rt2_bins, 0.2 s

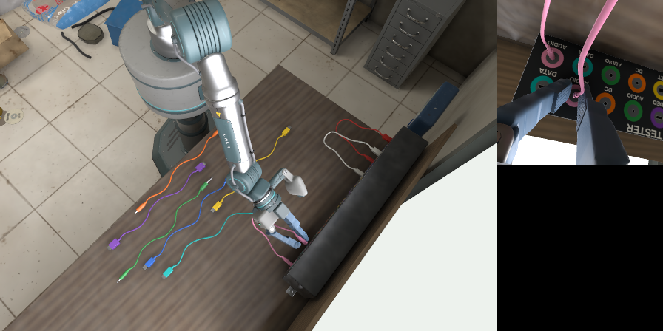R 709 -371 101, 86 -16 -49, 19 98 0, 16. Base. Camera 658 -609 1067, -18 34 -92, 87 50 1

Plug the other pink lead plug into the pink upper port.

0 128 128 128 128 128 128 255 128 128 128
